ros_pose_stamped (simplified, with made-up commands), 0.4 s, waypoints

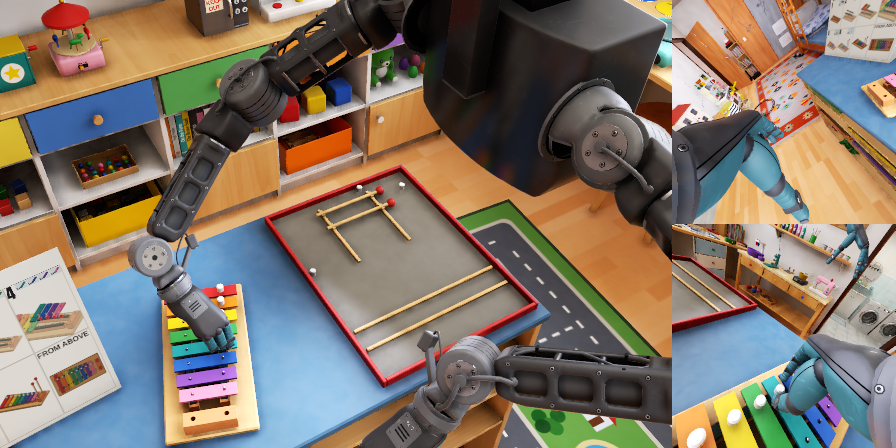R 501 -129 62, -17 -1 -99, -26 97 4, 12, tips 15 28 124, 15 66 126, 7 44 71, -10 40 66. L 429 319 239, 0 0 -100, -100 0 0, 96, tips 15 12 123, 21 -106 124, 4 -106 125, -13 -107 122. Camera 716 664 1171, -36 -61 -71, -86 50 1
right_pose: {position: {x: 0.5011, y: -0.1295, z: 0.0624}, orientation: {x: 0.131, y: -0.988, z: -0.007, w: 0.085}}
right_gripper: {position: 0.0118}
right_thumb: {thumb_x: 0.0152, thumb_y: 0.0279, thumb_z: 0.1245}
right_index: {index_x: 0.0150, index_y: 0.0659, index_z: 0.1258}
right_middle: {middle_x: 0.0067, middle_y: 0.0435, middle_z: 0.0710}
right_ring: {ring_x: -0.0100, ring_y: 0.0404, ring_z: 0.0656}
left_pose: {position: {x: 0.4288, y: 0.3187, z: 0.2389}, orientation: {x: 0.707, y: -0.707, z: 0.000, w: 0.000}}
left_gripper: {position: 0.0960}
left_thumb: {thumb_x: 0.0151, thumb_y: 0.0120, thumb_z: 0.1231}
left_index: {index_x: 0.0211, index_y: -0.1056, index_z: 0.1242}
left_middle: {middle_x: 0.0040, middle_y: -0.1062, middle_z: 0.1253}
left_ring: {ring_x: -0.0125, ring_y: -0.1069, ring_z: 0.1215}

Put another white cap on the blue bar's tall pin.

right_pose: {position: {x: 0.4741, y: -0.1404, z: 0.0865}, orientation: {x: 0.131, y: -0.988, z: -0.007, w: 0.085}}
right_gripper: {position: 0.0127}
right_thumb: {thumb_x: 0.0152, thumb_y: 0.0276, thumb_z: 0.1244}
right_index: {index_x: 0.0149, index_y: 0.0657, index_z: 0.1257}
right_middle: {middle_x: 0.0057, middle_y: 0.0435, middle_z: 0.0730}
right_ring: {ring_x: -0.0100, ring_y: 0.0403, ring_z: 0.0660}
left_pose: {position: {x: 0.4286, y: 0.3188, z: 0.2388}, orientation: {x: 0.707, y: -0.707, z: -0.001, w: 0.000}}
